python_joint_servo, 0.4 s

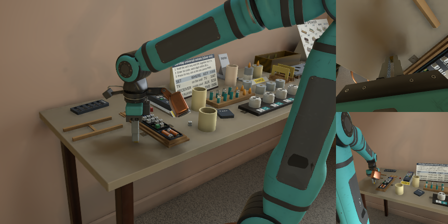R joints -42 -12 130 0 62 149, 381 286 27, 0 0 -100, 96 -30 0, 10. Camera -440 479 470, 86 -31 -39, -33 -94 3
arm.servo_j([-0.727, -0.206, 2.270, 0.001, 1.076, 2.598])
arm.gripper.move(0.010)

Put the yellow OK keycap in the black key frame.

arm.servo_j([-0.668, -0.285, 2.264, 0.004, 1.160, 1.955])
arm.gripper.move(0.008)
